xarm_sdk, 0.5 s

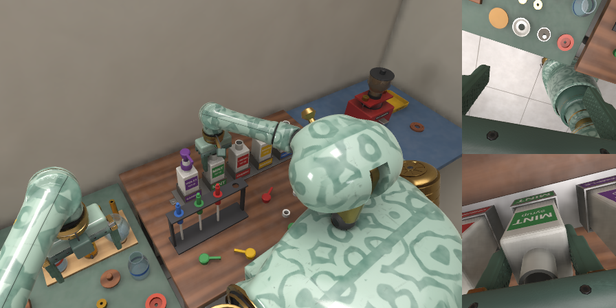R 625 -137 103, 0 1 -100, 11 99 1, 55. L 388 339 328, 0 0 -100, -1 -100 0, 110. Base. Camera -65 345 993, 55 -44 -71, -61 -79 2
right.set_servo_cartesian([624.5, -137.0, 103.0, 179.5, -0.1, 173.4])
right.set_gripper_position(423)
left.set_servo_cartesian([388.4, 339.2, 328.4, 179.8, 0.2, -0.4])
left.set_gripper_position(850)
base.move(0.0, 0.0, 0.0)

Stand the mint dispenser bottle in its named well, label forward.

right.set_servo_cartesian([624.7, -137.0, 99.5, 179.5, 0.0, 173.4])
right.set_gripper_position(531)
left.set_servo_cartesian([388.2, 339.1, 328.5, 179.8, 0.2, -0.4])
